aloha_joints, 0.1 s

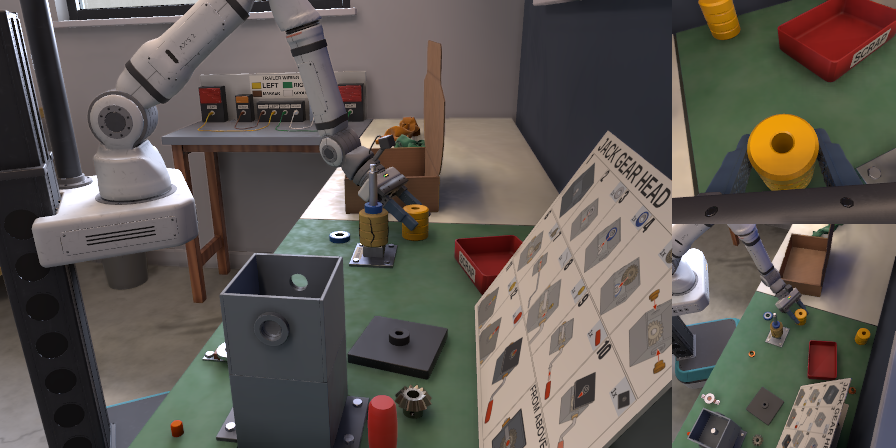R joints 17 44 121 -135 42 -13, 586 -273 41, 49 -64 -59, -80 -60 0, 53. Torso joints 488. Camera 67 -1211 421, 32 88 -34, 93 -36 -4
[0.302, 0.763, 2.113, -2.364, 0.731, -0.232, 0.49, 0.488]

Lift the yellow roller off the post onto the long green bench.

[0.303, 0.761, 2.116, -2.366, 0.731, -0.231, 0.62, 0.487]
